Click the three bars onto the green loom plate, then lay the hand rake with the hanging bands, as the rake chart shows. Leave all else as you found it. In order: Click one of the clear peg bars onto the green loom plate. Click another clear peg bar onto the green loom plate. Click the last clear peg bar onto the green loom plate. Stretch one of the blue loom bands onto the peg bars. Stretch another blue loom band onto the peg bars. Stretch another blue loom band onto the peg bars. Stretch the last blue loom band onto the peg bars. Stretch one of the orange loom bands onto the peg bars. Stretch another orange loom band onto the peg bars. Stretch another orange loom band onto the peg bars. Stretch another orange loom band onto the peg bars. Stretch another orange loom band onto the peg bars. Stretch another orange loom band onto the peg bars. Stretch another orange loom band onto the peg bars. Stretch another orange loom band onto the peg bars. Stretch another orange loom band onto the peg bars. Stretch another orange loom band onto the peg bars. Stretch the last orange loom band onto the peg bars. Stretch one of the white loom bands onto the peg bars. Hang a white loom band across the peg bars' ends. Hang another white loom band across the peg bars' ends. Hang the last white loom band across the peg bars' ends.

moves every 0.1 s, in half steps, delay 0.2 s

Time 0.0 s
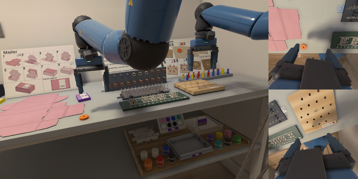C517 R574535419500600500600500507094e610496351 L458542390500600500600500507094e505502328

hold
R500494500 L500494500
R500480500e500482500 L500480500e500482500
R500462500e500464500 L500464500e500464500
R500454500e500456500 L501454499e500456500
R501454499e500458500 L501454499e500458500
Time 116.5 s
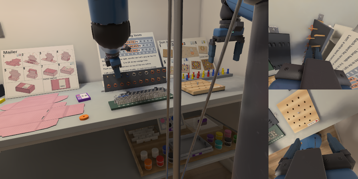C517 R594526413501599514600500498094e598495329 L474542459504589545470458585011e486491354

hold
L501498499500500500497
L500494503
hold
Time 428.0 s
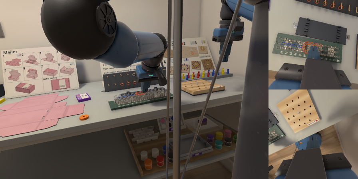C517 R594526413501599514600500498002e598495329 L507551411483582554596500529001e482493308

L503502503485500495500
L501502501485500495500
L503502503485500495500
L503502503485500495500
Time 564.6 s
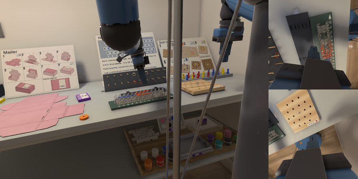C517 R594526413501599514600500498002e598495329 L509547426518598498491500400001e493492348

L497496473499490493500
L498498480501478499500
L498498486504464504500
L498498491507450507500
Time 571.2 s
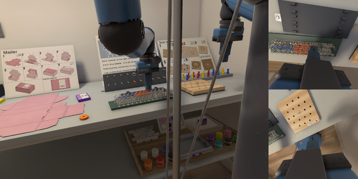C517 R594526413501599514600500498002e598495329 L513553416500600501599499515001e494494338

L510500499500570500500
L509500498500572500500
L507500496500572500500
L509498495500572500500
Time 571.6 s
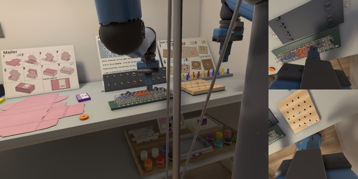C517 R594526413501599514600500498002e598495329 L514553416500600500594500467001e494494339

L507498493500572500500
L507500493499572499500
L506500492499570499500
L503498492500572500500
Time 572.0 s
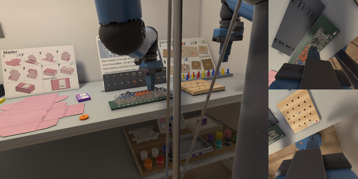C517 R594526413501599514600500498002e598495329 L516553415500600500563500422001e494494338

L502500490500572500500
L502500490501570499500
L500498492500562497500
L500498494499550496500
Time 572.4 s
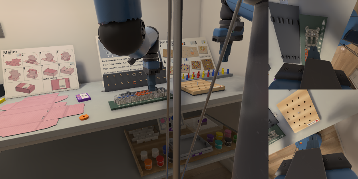C517 R594526413501599514600500498002e598495329 L516553413500600499513500401001e494495337

L500500497498528489500
L500498497498510483500
L500498497497504481500
L500498500495502480500
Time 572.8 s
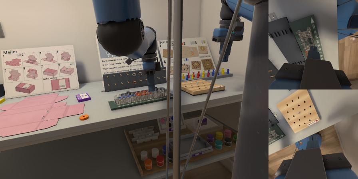C517 R594526413501599514600500498002e598495329 L516553412506600498482499402001e493495336

L500498500495500480500
L500498500495502480500
L500498500497502479500
L500498500497502479500
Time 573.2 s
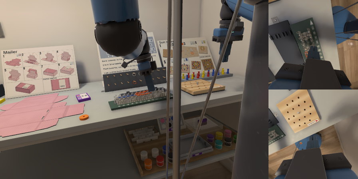C517 R594526413501599514600500498002e598495329 L516552412521598495480499402001e492495336

L499500499497502481500
L499498499497502481500
L500498500495502480500
L500498500497502481500
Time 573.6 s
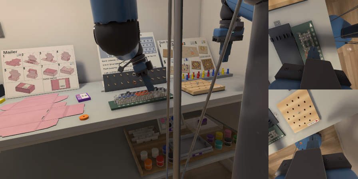C517 R594526413501599514600500498002e598495329 L516552412536593491478499402001e492495337

L500500497498500486500
L499500493499500493500
L499500490500500497500
L499500490
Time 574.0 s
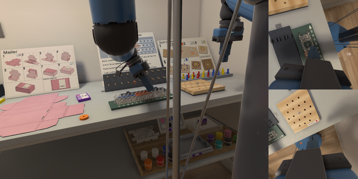C517 R594526413501599514600500498002e598495329 L515552412546588489477499403001e491494339

hold
hold
hold
hold
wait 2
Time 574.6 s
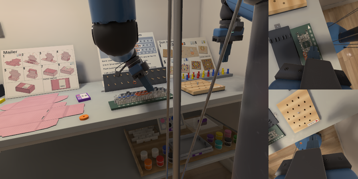C517 R594526413501599514600500498002e598495329 L515552411547588489477500403001e491495337

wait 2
L500498497500500500506
hold
L500500500
L501500504
L501498507
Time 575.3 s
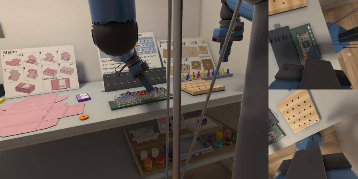C517 R594526413501599514600500498002e598495329 L515552410547588489477500403001e491495337

L502498509
L502498509
L503496506
L503494503
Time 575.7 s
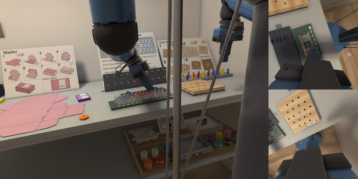C517 R594526413501599514600500498002e598495329 L515552412547588489477500403004e491494338

L503494500503510506500
L503498497505520512500
L503500494508532517500
L502500496509542522500
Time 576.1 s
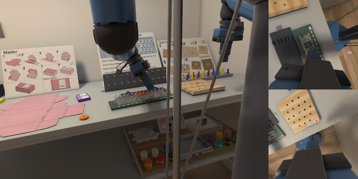C517 R594526413501599514600500498002e598495329 L516551412544589488472500404004e491494339

L500498497506536519500
L499494499504522513500
L497494500504496502500
L496496501506468489500
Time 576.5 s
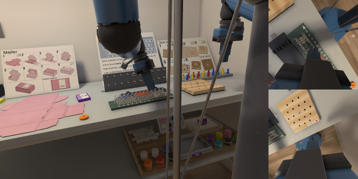C517 R594526413501599514600500498002e598495329 L516551412529594484450500413004e492494341

L491498502505448479500
L488498505503440473500
L490498507498440469500
L490498507497440465500
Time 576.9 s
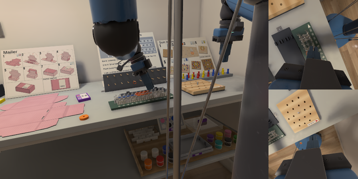C517 R594526413501599514600500498002e598495329 L515550412539592496474507404004e491495336

L487498507494446464500
L487498507493454469500
L493502504495468477500
L497508500498486489500
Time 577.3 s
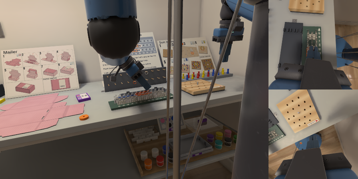C517 R594526413501599514600500498002e598495329 L512549414560579514518504402004e491495328

L497512500499496496500
L499512501
L500508500
hold
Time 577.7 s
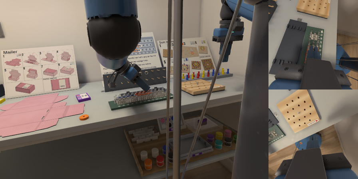C517 R594526413501599514600500498002e598495329 L511551414565574519529500404004e491495326

L500498500
L500488500
L500482500
L500482500
L501486499
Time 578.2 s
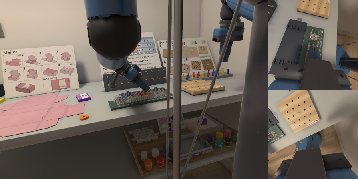C517 R594526413501599514600500498002e598495329 L511551414564574519529500404004e491495326

hold
hold
L498484504501500504500
L498468513504498510495
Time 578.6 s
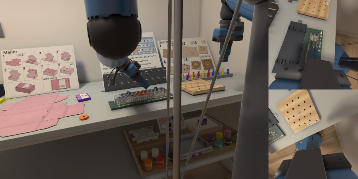C517 R594526413501599514600500498002e598495329 L511548414564574519529500404004e491495325

L497472535510496526500
L495482556517492542500
L491490570522490550500
L487494577526490555500
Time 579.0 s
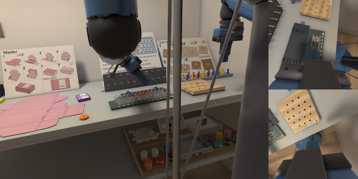C517 R594526413501599514600500498002e598495329 L511543418556580523530507405004e491495325

L487496577526490558500
L487498577526490558500
L485498579525490556500
L485500579525490553512
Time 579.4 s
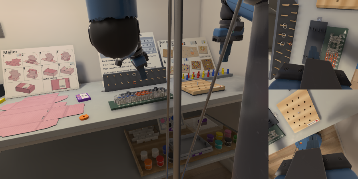C517 R594526413501599514600500498002e598495329 L509542434518589542528536411000e491495330

L484506572522490548500
L485512560518492538500
L485520546510496523500
L486524532504498510500
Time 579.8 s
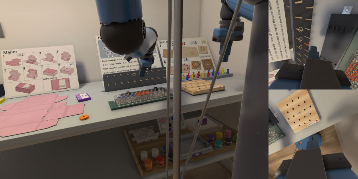C517 R594526413501599514600500498002e598495329 L506542451481579558515560422006e495494341

L486526523
L489524518
L494514511
hold
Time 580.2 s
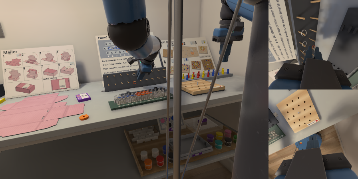C517 R594526413501599514600500498002e598495329 L503547460471574561510566425012e498492348

hold
hold
hold
hold
L497508506
